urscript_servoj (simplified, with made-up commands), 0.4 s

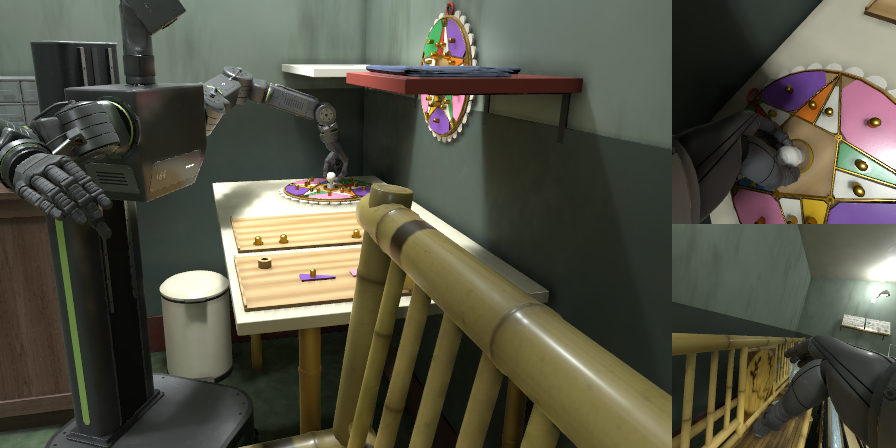R joints 114 125 -96 122 52 -37 61, 390 -575 259, 72 1 -69, 53 -65 54, 81, tips 13 -10 103, 18 89 104, 3 90 105, -11 90 102, -24 88 86. L joints 52 109 -74 85 102 -58 7, 283 646 57, -35 -21 -91, -79 -45 41, 24, tips 12 -21 104, 21 -57 106, 5 -58 105, -8 -34 51, -17 -33 46. Torso joints 576. Base. Camera 815 -1084 437, -27 92 -29, 96 29 1
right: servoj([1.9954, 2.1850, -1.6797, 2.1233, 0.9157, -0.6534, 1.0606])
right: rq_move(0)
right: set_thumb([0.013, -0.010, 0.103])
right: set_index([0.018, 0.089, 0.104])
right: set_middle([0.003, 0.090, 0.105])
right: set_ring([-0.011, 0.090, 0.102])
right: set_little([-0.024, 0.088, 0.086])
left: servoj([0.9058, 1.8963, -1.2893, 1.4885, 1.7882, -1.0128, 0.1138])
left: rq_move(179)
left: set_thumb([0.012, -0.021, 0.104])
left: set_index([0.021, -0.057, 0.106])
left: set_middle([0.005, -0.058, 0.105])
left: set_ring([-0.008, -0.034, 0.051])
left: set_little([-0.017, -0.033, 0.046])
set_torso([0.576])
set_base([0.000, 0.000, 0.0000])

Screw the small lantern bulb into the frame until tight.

left: servoj([1.0074, 1.8260, -1.3232, 1.3790, 1.9702, -1.1808, -1.0198])
left: rq_move(226)
left: set_thumb([0.013, -0.032, 0.102])
left: set_index([0.019, -0.050, 0.104])
left: set_middle([0.006, -0.052, 0.104])
left: set_ring([-0.008, -0.035, 0.048])
left: set_little([-0.018, -0.034, 0.044])
set_base([0.000, 0.000, -0.0004])
